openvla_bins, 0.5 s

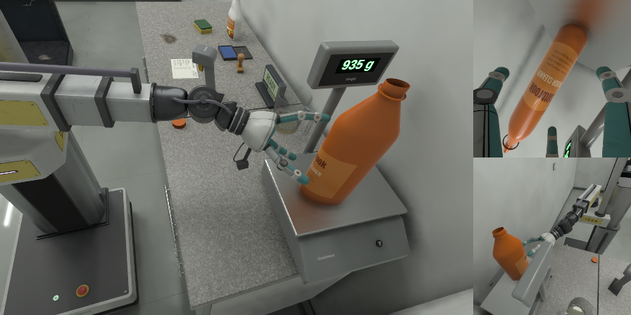R 154 -14 591, 91 40 11, 24 -72 65, 142, tips 0 -81 147, 71 41 147, -71 41 146. Camera 660, 12 -63 -77

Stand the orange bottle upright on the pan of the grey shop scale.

112 123 129 128 128 128 255 128 128 128 128 128 128 128 128 128
